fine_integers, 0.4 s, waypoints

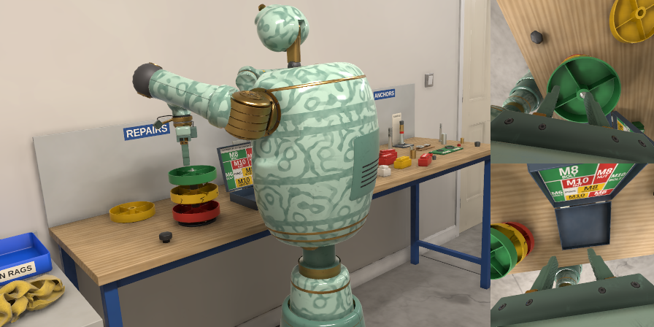R 401 -263 274, 0 -1 -100, -25 -97 1, 57. L 479 22 228, 0 1 -100, 67 -74 -1, 47. Base. Camera -600 1148 532, 58 -79 -21, -81 -58 -8
40127,-26274,27353,31097,-3982,2,5666,47887,2240,22795,-29239,-11260,28,4697,0,0,0

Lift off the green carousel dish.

40119,-26239,27364,31107,-3982,-2,5666,48685,-1096,20838,-29412,-11092,-3,4697,0,-2,-1
